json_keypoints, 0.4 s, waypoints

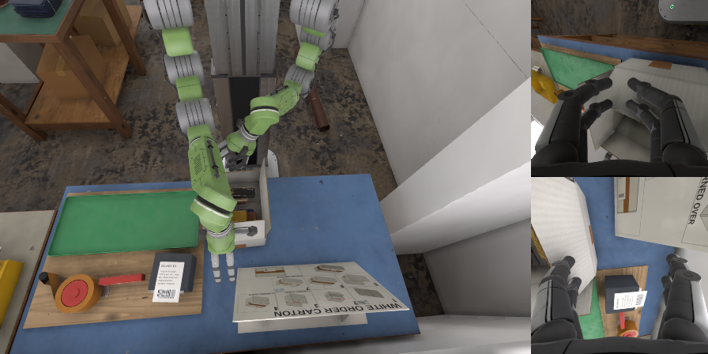R 657 -82 987, 19 0 -98, 98 1 19, 126, tips 18 -72 147, 18 74 147, -18 74 147, -18 -71 148. L 354 -78 980, 12 -50 -86, -1 87 -50, 21, tips 19 19 147, 18 -18 146, -18 -18 146, -18 18 146. Base. Camera 807 -17 1713, -47 8 -88, 8 100 5
{"right": {"points": [634.4, -82.5, 1104.8, 584.9, -82.8, 973.3, 728.4, -81.4, 1000.4], "thumb": [18.2, -71.7, 147.4], "index": [18.4, 74.4, 147.1], "middle": [-18.4, 74.3, 146.7], "ring": [-18.4, -70.5, 147.8]}, "left": {"points": [339.1, -18.2, 1083.3, 353.5, -60.2, 970.0, 354.0, -95.3, 990.3], "thumb": [18.8, 18.6, 146.6], "index": [18.4, -18.0, 146.2], "middle": [-18.4, -18.1, 146.3], "ring": [-18.4, 18.0, 146.2]}, "base": [0.0, 0.0, 0.000]}

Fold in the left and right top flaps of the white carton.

{"right": {"points": [626.9, -82.5, 1075.0, 561.3, -82.8, 950.7, 707.2, -81.0, 959.7], "thumb": [18.7, -75.4, 146.4], "index": [18.4, 74.3, 147.1], "middle": [-18.4, 74.2, 146.8], "ring": [-18.4, -77.0, 145.9]}, "left": {"points": [370.8, -18.1, 1063.9, 379.6, -59.8, 949.9, 379.9, -95.4, 970.3], "thumb": [18.4, 19.1, 146.7], "index": [18.4, -18.2, 146.3], "middle": [-18.4, -18.4, 146.4], "ring": [-18.4, 18.0, 146.5]}, "base": [0.1, -0.1, 0.000]}
